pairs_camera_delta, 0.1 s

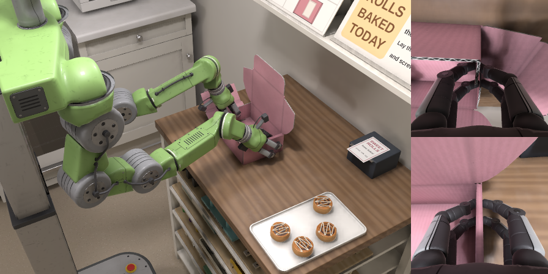R 229 30 1617, 69 26 67, 46 57 -69, 3, tips 19 -9 144, 18 10 142, -18 10 142, -18 -9 141. L 96 -76 1750, 37 59 72, -46 -56 69, 0, tips 17 1 144, 18 -11 147, -18 -6 142, -18 8 143. Base. Camera 1973, -3 -76 -65

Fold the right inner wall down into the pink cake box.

R: position x=-1 y=+27 z=+21 rotation rx=-0.6 ry=-0.5 rz=+0.7 grip=-3 thumb thumb_x=-1 thumb_y=+9 thumb_z=-5 index index_x=+0 index_y=-11 index_z=-5 middle middle_x=+0 middle_y=-12 middle_z=-5 ring ring_x=+0 ring_y=+8 ring_z=-3 | L: position x=-3 y=+6 z=+5 rotation rx=+0.3 ry=-0.2 rz=+0.1 thumb thumb_x=+1 thumb_y=-25 thumb_z=-17 index index_x=+0 index_y=+44 index_z=-31 middle middle_x=+0 middle_y=+15 middle_z=-8 ring ring_x=+0 ring_y=-12 ring_z=-5 | base forward=+0 left=+0 turn_left=+0.0
